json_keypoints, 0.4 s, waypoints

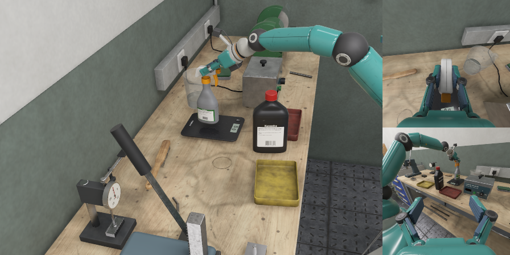R 418 -70 261, 15 99 -7, 99 -15 0, 96. L 647 580 253, 68 48 -55, 57 -82 0, 24. Camera -501 1176 832, 77 -35 -53, -45 -89 -8
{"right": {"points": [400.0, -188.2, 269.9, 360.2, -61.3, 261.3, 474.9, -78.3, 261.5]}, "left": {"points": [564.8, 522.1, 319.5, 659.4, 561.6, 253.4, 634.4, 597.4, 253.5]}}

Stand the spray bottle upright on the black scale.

{"right": {"points": [398.8, -188.6, 270.3, 359.0, -61.7, 261.7, 473.7, -78.7, 262.0]}, "left": {"points": [564.6, 522.2, 301.3, 657.8, 564.0, 235.4, 635.6, 595.6, 235.5]}}
